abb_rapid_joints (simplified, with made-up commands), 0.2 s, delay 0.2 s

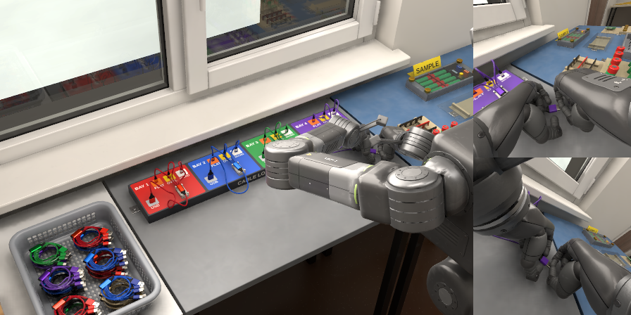R joints 14 16 -37 115 -25 -87 69, 460 -143 0, 26 1 -96, 84 -50 22, 0, tips 16 41 106, 19 50 107, 7 45 62, -10 44 56, -22 42 51. L joints 73 14 -99 79 71 -26 44, 475 -126 -3, -29 -41 -87, -81 58 0, 15, tips 17 -26 106, 17 -68 108, 6 -43 74, -10 -40 66, -21 -39 60. Torso joints 244. Base. Camera -462 888 1160, 64 -38 -67, -51 -86 0
T_ROB_R: MoveAbsJ [14.1,15.7,-37.3,114.9,-25.5,-86.8,68.9], v10, fine, tool0;
T_ROB_R: g_MoveTo 0.0;
T_ROB_R: Set_thumb [16.4,40.6,105.6];
T_ROB_R: Set_index [19.4,50.0,106.9];
T_ROB_R: Set_middle [6.7,45.2,62.2];
T_ROB_R: Set_ring [-10.2,43.7,55.8];
T_ROB_R: Set_little [-22.3,42.2,50.7];
T_ROB_L: MoveAbsJ [73.1,14.3,-99.4,78.5,71.4,-25.6,43.7], v10, fine, tool0;
T_ROB_L: g_MoveTo 15.4;
T_ROB_L: Set_thumb [17.5,-25.5,106.5];
T_ROB_L: Set_index [17.0,-68.5,107.7];
T_ROB_L: Set_middle [6.1,-43.5,74.0];
T_ROB_L: Set_ring [-10.3,-40.1,66.2];
T_ROB_L: Set_little [-21.3,-39.3,60.0];
Set_torso [243.5];
Set_base [0.0,0.0,0.0];

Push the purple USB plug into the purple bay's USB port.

T_ROB_R: MoveAbsJ [14.1,15.7,-37.3,114.7,-25.4,-86.7,68.9], v10, fine, tool0;
T_ROB_R: g_MoveTo 0.6;
T_ROB_R: Set_thumb [20.3,54.7,96.6];
T_ROB_R: Set_index [22.6,37.0,98.0];
T_ROB_R: Set_middle [6.6,45.3,62.2];
T_ROB_R: Set_ring [-10.4,43.7,55.7];
T_ROB_R: Set_little [-21.9,42.2,50.9];
T_ROB_L: MoveAbsJ [72.8,14.1,-99.5,78.3,70.9,-25.5,44.0], v20, fine, tool0;
T_ROB_L: g_MoveTo 8.2;
T_ROB_L: Set_thumb [17.5,-30.5,106.3];
T_ROB_L: Set_index [18.1,-63.5,107.6];
T_ROB_L: Set_middle [6.1,-43.3,73.9];
T_ROB_L: Set_ring [-9.3,-40.1,66.1];
T_ROB_L: Set_little [-20.6,-39.3,59.3];
Set_base [0.0,0.1,0.0];
